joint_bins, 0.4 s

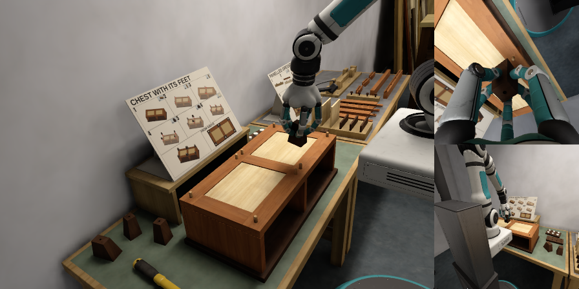R joints -22 -9 141 -5 43 -67, 374 112 1044, 10 -2 -99, -4 100 -2, 31, tips 0 -27 146, 22 -7 146, 11 19 145, -10 19 145, -24 -8 146. Torso joints 714. Base. Camera -43 878 1457, 63 -63 -46, -74 -66 -11

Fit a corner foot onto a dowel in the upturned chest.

70 140 110 117 140 84 25 128 128 128 128 128 128 128 128 128 128 128 128 128 128 128 128 128 128 128
